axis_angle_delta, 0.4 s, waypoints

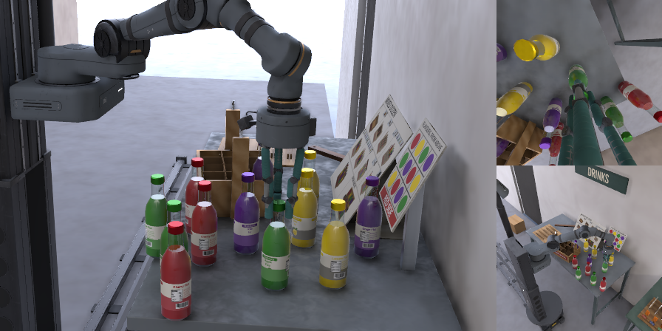R 602 -341 162, -1 0 -100, 19 -98 0, 29. Base. Camera 660 -1590 660, -9 95 -31, 99 11 3

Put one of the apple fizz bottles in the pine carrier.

position: 0.1 -0.1 1.2; rotation: -0.09 -0.58 0.81 0.1; gripper: 0.0
